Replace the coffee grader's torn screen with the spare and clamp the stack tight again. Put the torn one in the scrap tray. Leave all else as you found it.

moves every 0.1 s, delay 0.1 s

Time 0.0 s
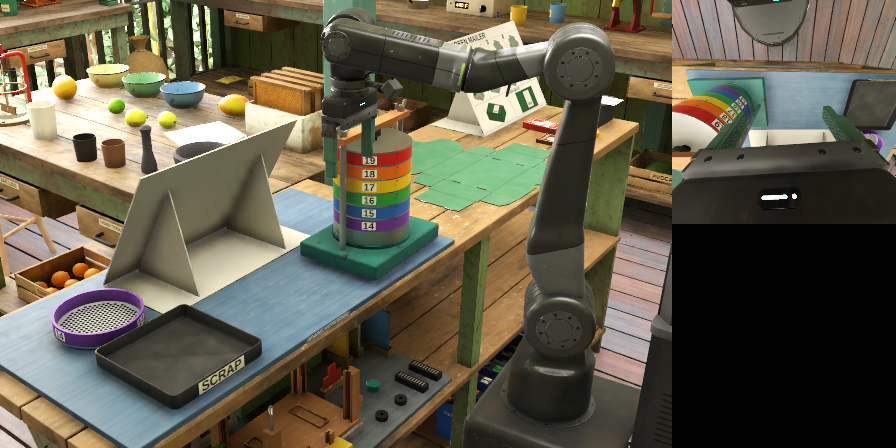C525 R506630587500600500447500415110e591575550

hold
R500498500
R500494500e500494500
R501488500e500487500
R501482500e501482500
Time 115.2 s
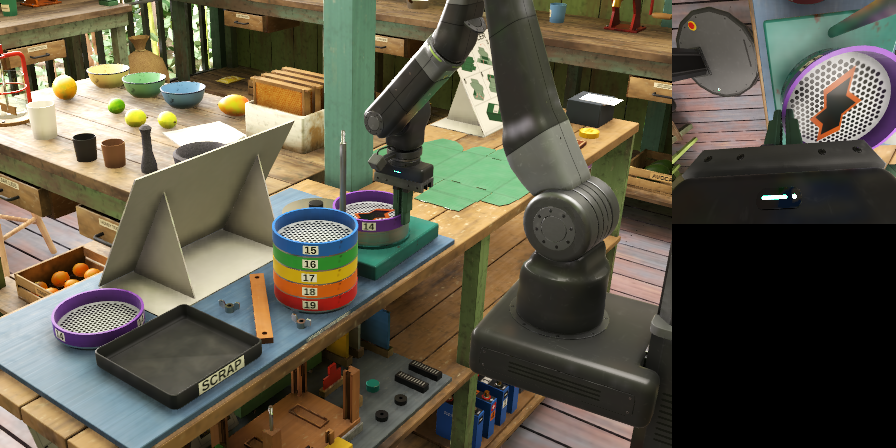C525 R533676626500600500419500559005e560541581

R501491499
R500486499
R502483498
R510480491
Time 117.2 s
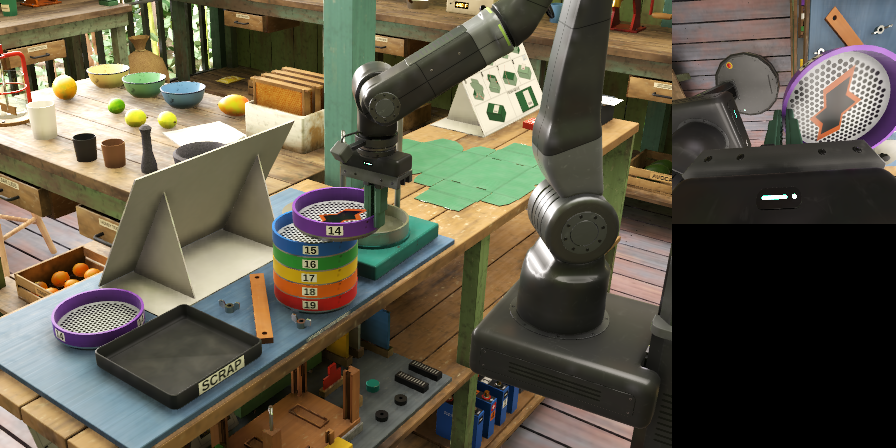C525 R514647558501600501419500559005e587530549

R455506467
R454509469
R454512471
R454515473
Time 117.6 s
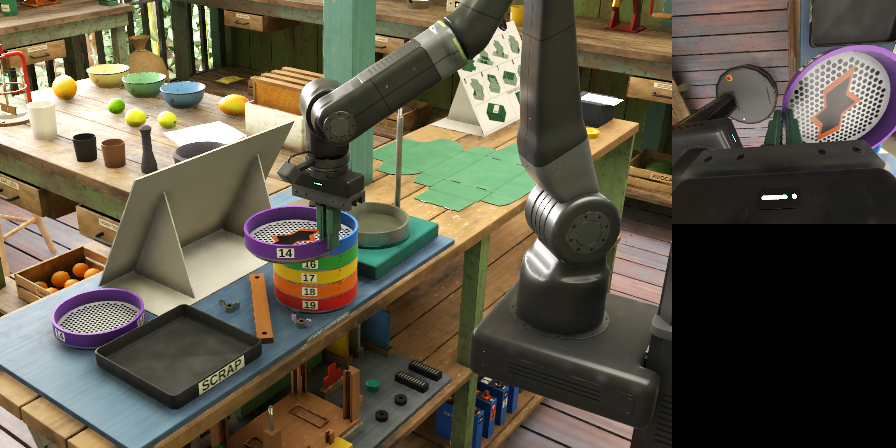C525 R495650544501600500419501559005e569533544

R454517474
R454520476
R454522478
R455525481
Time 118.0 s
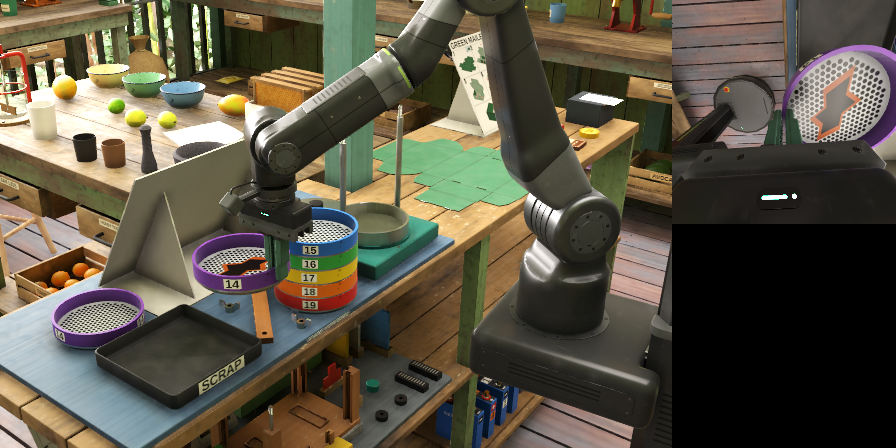C525 R475658533501600500419501559005e549541537

R457526483
R461526485
R466524487
R473522490
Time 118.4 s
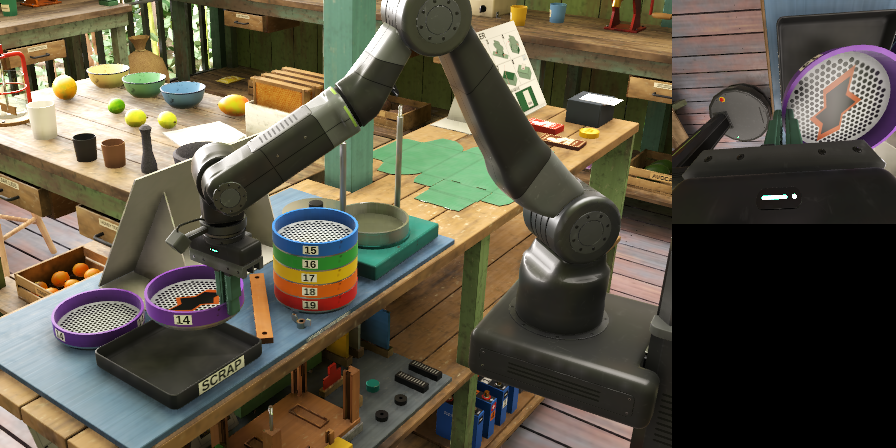C525 R456670525501600500419501559005e531553530

R480520493
R490517497
R497514499
R501510500
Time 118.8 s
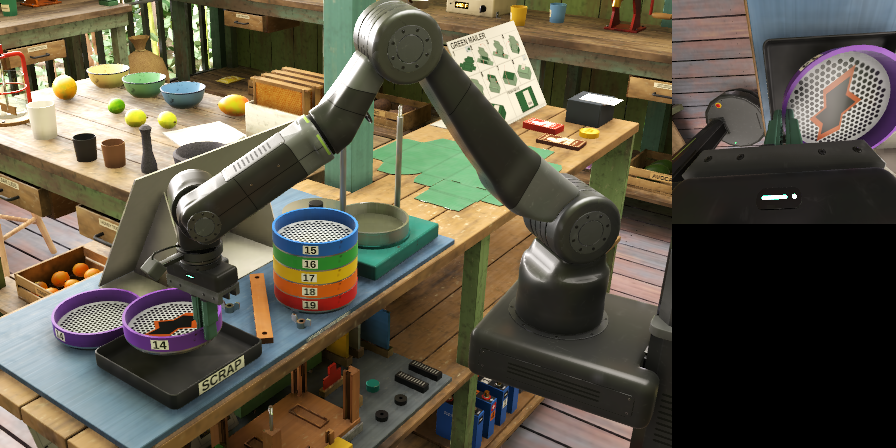C525 R449678523501600500419501559005e522562527

R501506500
hold
R501499501
hold
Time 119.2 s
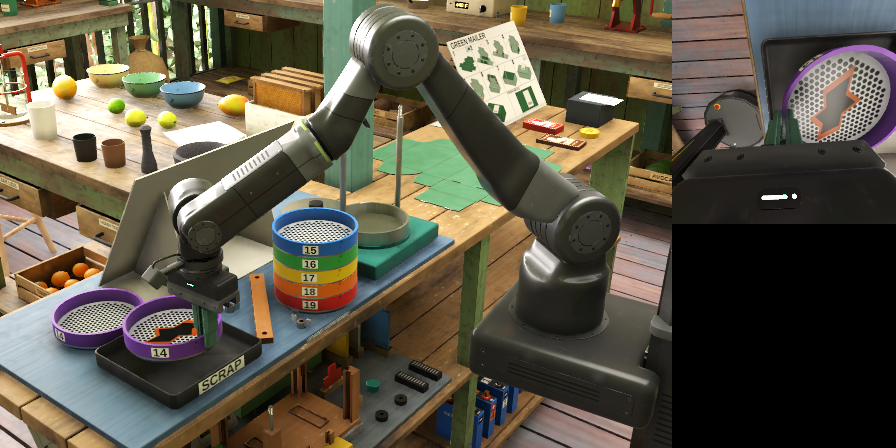C525 R449681523501600500419500559005e520563527

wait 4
R502498501
hold
hold
hold
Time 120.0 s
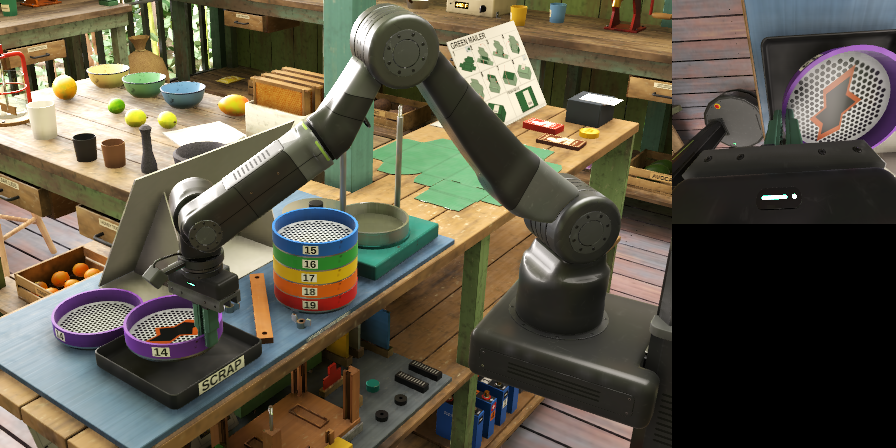C525 R449681523500600500419500559005e521563527

R501505501
R501512501
R501515501
R501514501
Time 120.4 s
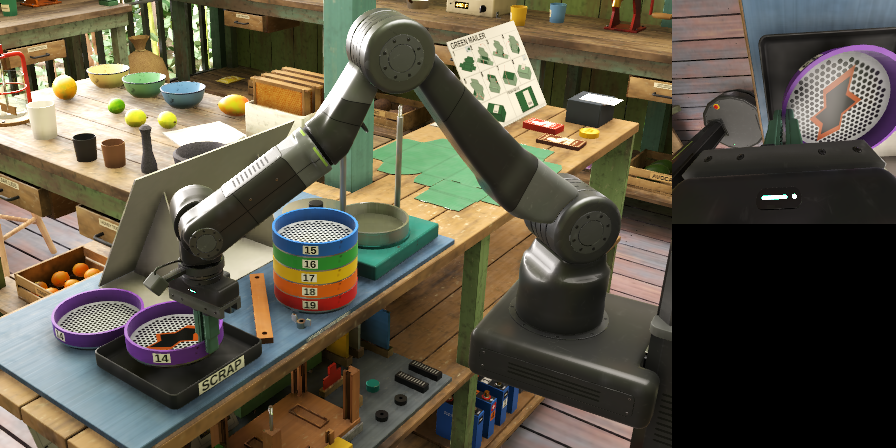C525 R449685523501600500419501559005e519565527

R501513501
R501512501
R501507501
R502503501
